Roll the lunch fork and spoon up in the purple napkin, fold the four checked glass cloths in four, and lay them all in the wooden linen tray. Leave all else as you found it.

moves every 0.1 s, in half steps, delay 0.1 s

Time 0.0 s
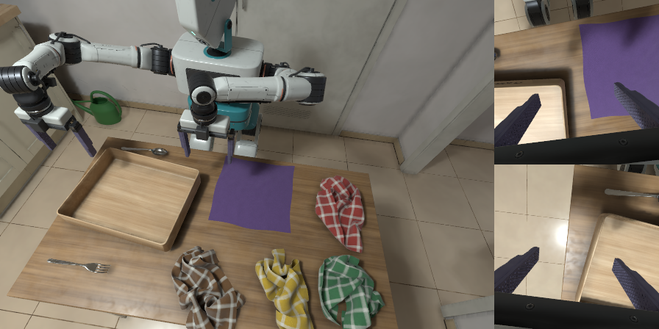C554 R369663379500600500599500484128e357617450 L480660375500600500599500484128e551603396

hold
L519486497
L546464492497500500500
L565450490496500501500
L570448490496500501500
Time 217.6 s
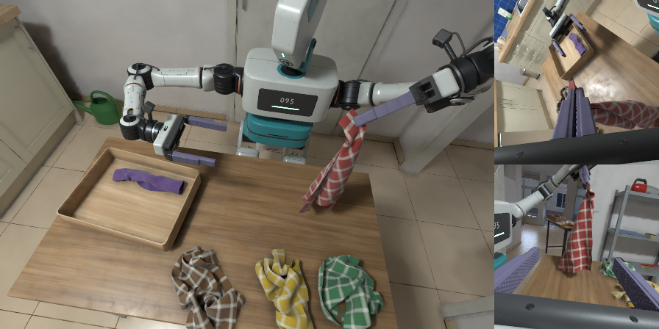C554 R491637370599504483483500401128e411643454 L570594354422563497545559567002e659600400

hold
hold
hold
hold
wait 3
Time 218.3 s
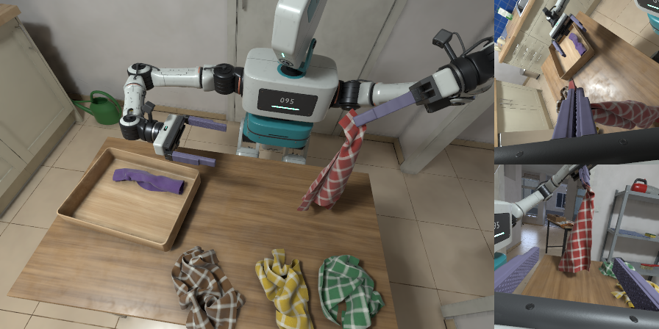C554 R491637370599504483483500401128e411643454 L570594354422563497545559567002e659600400

hold
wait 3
L500498500
R500490500e500486500 L500490500e503492503
R500476500e500472500 L500476500e504476502
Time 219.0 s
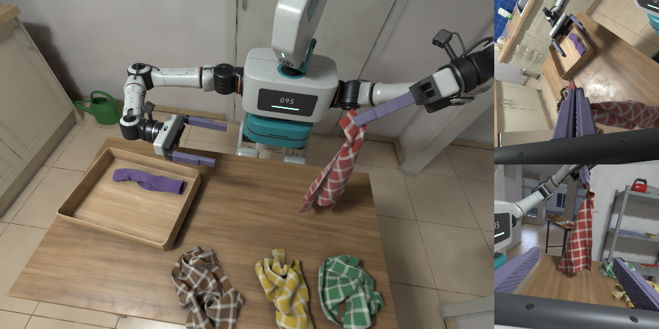C554 R491637370599504483483500401128e411642454 L570594354422563497545559567002e659600401

R500462500e500460500 L500464500e504464502
R500456500e500456500 L500454500e500456500
R500444500e500454500 L500444500501500502500e496452501
R500448500e500456500 L500446500e496454501
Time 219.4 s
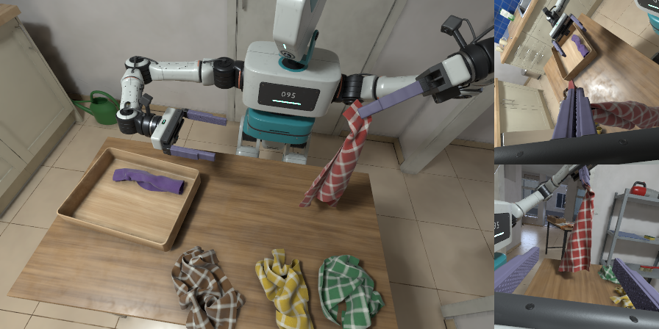C554 R491629370599503483483500401128e411635454 L570586354422562497544559567002e659593400

R500456500e500460500 L502458499e500460500
R500462500e500460500 L500462500e501460502
R500462500e500460500 L500460500e500460500
R500462500e500460500 L500462500e500462500
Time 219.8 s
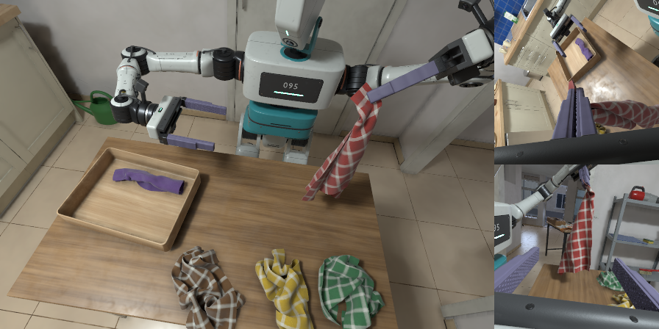C554 R491617370599504483483500401128e411623454 L570575354422562497544559567002e658581401

R500464500e500462500 L499464498e502464499
R500466500e500462503 L500468500e506464500
R500480500e500466503 L500478500e508472503
R500492500
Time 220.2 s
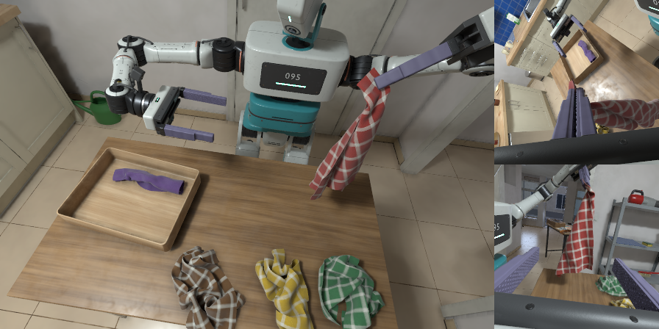C554 R491610370599503483483500401128e411615454 L570567354422562497544559567002e659573401

hold
hold
hold
hold
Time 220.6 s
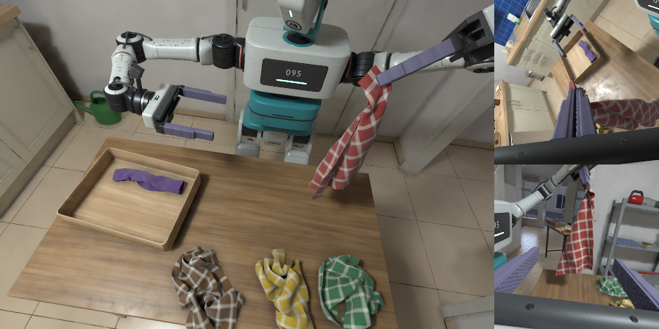C554 R491609370599504483483500401128e411615454 L570567354422562497544559567002e659573401

hold
hold
R500502500
R499510496501498502500 L495498504500506500500
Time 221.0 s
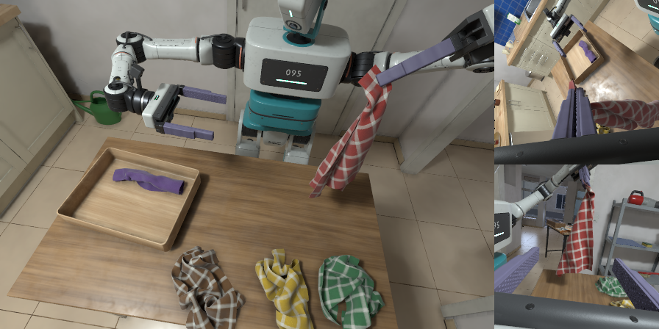C554 R491609370599504483483500401128e411615454 L570567354422562497544559567002e659573401

R499520493501494502495 L491498508500512500500
R499526490500494503500 L488498508500514500500
R499526490500494503492 L487496509500514500500
R499524490501494504500 L487496509500514500500
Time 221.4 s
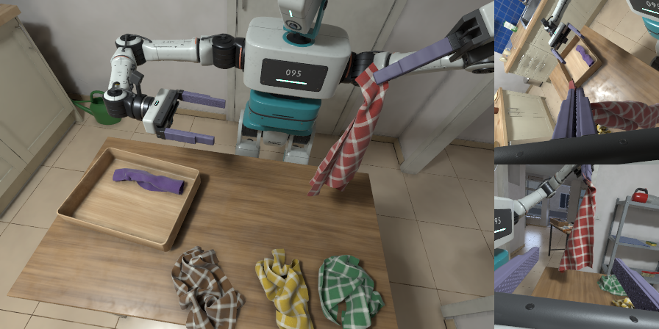C554 R491614368599505487487500401128e411616450 L568566355422562504550559563002e656572398

R499524490501494504500 L488498508500514500500
R499524490500494503500 L489500509500514500500
R498524491500494503495 L489496509500514500500
R497524490501494504500 L488496508500514500500
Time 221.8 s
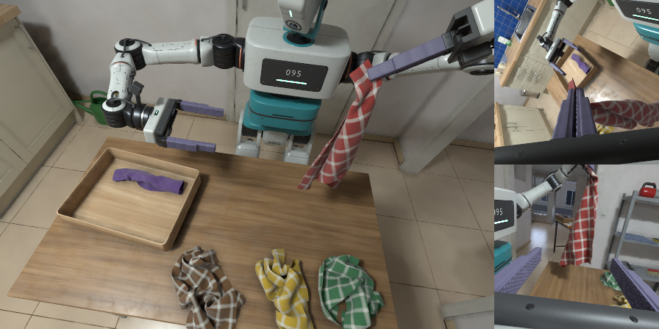C554 R491619366599507492492500400115e412617445 L565566357423562512556559557002e652571395

R498526488501494504500 L488498508500514500500
R499524490500494503500 L489498509500514500500
R498524491500494503495 L489498509500514500500
R499524490501494504500 L488498508500514500500
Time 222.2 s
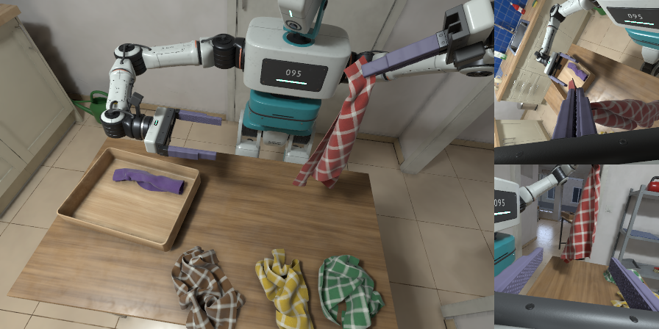C554 R490624364599510497497500400110e413618439 L563565359424562520562559551002e648571391

R499524490501494504500 L488498508500514500500
R499524490500494503500 L489498509500514500500
R498524491500494503495 L489498509500514500500
R498524488500494503500 L489498509500516500500
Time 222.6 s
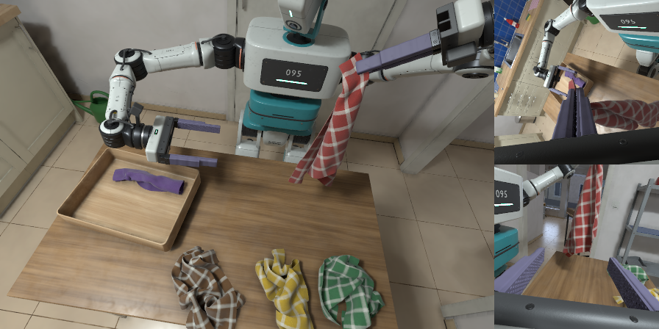C554 R490630361599513502502500400105e415620434 L560565361427562528568559544002e643570388

R498524488501494504500 L490498506500516500500
R499524490500494506500 L490498506500514500500
R498524491498494504495 L489498509500514500500
R498524491500494503500 L489498509500514500500
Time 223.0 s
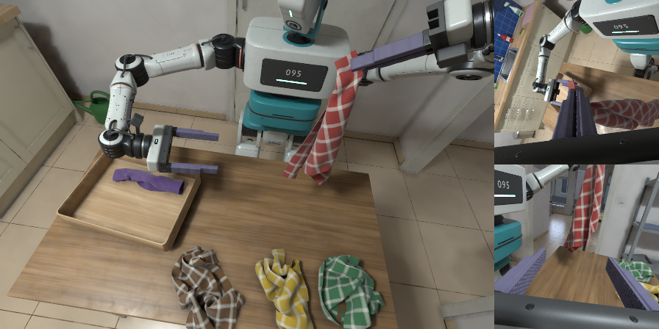C554 R489635359599516506506500400100e417621429 L558565363431562536572559536002e638570385

R498524491 L491498508500514500500
R500516494501498502500 L494498505
hold
R500498500
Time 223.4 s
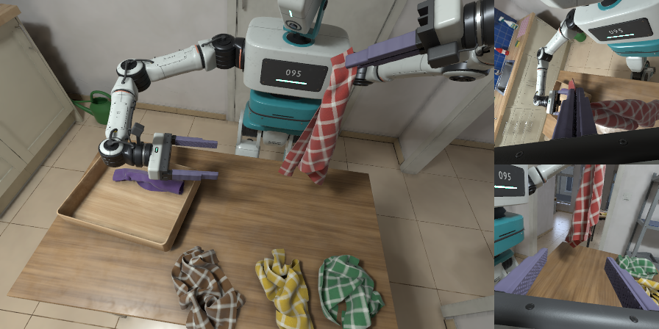C554 R489640358598517509509501400100e418622426 L556564364434562542575559530002e634569384

hold
hold
hold
hold
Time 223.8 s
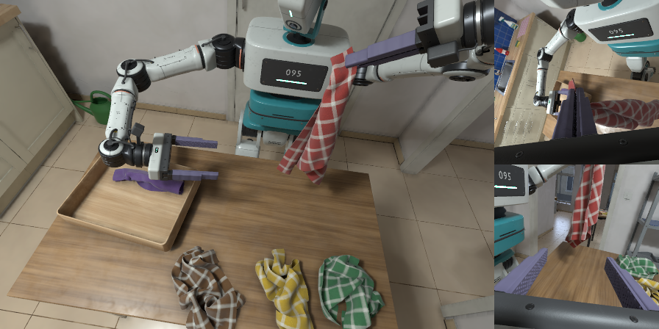C554 R489639358598517509509501400100e418622426 L556564364434562541575559530002e634569384

hold
hold
hold
hold
